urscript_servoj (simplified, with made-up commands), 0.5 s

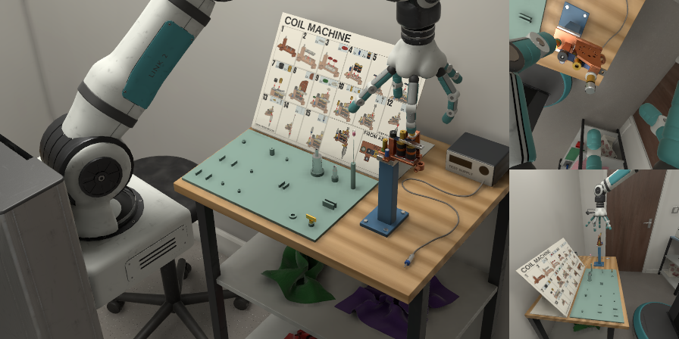R joints 15 38 78 -1 63 99, 675 -167 305, 1 -2 -100, -41 -91 1, 111, tips 0 -68 147, 113 -37 129, 36 50 147, -36 50 147, -113 -36 129. Torso joints 789. Base. Camera -444 -944 1162, 54 60 -59, 71 -70 -6
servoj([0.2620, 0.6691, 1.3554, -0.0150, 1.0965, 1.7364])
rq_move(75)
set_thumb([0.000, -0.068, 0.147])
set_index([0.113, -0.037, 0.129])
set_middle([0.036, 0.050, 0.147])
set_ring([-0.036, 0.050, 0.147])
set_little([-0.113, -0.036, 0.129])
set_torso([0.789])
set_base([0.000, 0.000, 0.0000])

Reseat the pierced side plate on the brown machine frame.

servoj([0.2662, 0.6687, 1.3805, 0.0001, 1.0519, 1.4187])
rq_move(136)
set_thumb([0.000, -0.052, 0.147])
set_index([0.112, -0.036, 0.130])
set_middle([0.023, 0.032, 0.143])
set_ring([-0.023, 0.032, 0.142])
set_base([0.000, 0.000, 0.0003])
